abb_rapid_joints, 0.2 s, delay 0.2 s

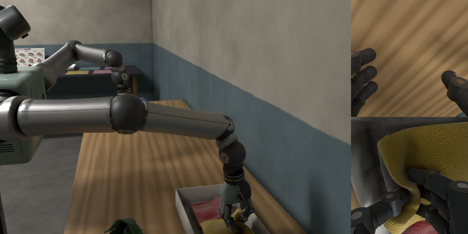R joints 98 22 -127 47 -62 24 -58, 726 -311 76, 13 0 -99, -99 2 -13, 6, tips 0 -8 143, 23 7 144, 0 15 147, -23 7 145. L joints 133 65 -125 127 -78 8 3, 456 330 199, 18 0 -98, 81 57 14, 79, tips 0 49 145, 23 -48 147, 0 -48 147, -23 -48 147. Torso joints 706. Base. Camera 367 -1116 674, 19 94 -29, 98 -20 0
T_ROB_R: MoveAbsJ [98.0,21.7,-126.6,46.7,-62.0,24.2,-57.8], vmax, fine, tool0;
T_ROB_R: g_MoveTo 5.6;
T_ROB_R: Set_thumb [0.0,-8.1,142.9];
T_ROB_R: Set_index [23.0,6.9,144.3];
T_ROB_R: Set_middle [0.0,15.2,147.2];
T_ROB_R: Set_ring [-23.0,7.1,144.7];
T_ROB_L: MoveAbsJ [132.7,64.7,-124.7,126.7,-78.2,7.8,3.2], vmax, fine, tool0;
T_ROB_L: g_MoveTo 79.1;
T_ROB_L: Set_thumb [0.0,49.1,145.2];
T_ROB_L: Set_index [23.0,-47.6,146.7];
T_ROB_L: Set_middle [0.0,-47.7,146.8];
T_ROB_L: Set_ring [-23.0,-47.7,146.6];
Set_torso [705.7];
Set_base [0.0,0.0,0.0];

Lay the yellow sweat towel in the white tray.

T_ROB_R: MoveAbsJ [96.4,21.9,-126.1,46.4,-59.2,22.1,-57.3], vmax, fine, tool0;
T_ROB_R: g_MoveTo 0.0;
T_ROB_R: Set_thumb [0.0,4.0,136.8];
T_ROB_R: Set_index [23.0,4.3,142.9];
T_ROB_R: Set_middle [0.0,3.3,143.1];
T_ROB_R: Set_ring [-23.0,3.7,143.4];
T_ROB_L: MoveAbsJ [132.6,64.6,-124.7,126.6,-78.2,7.8,3.2], vmax, fine, tool0;
T_ROB_L: g_MoveTo 79.6;
T_ROB_L: Set_thumb [0.0,49.2,145.2];
T_ROB_L: Set_index [23.0,-47.7,146.5];
T_ROB_L: Set_middle [0.0,-47.8,146.7];
T_ROB_L: Set_ring [-23.0,-47.8,146.5];
Set_base [0.0,0.1,0.0];
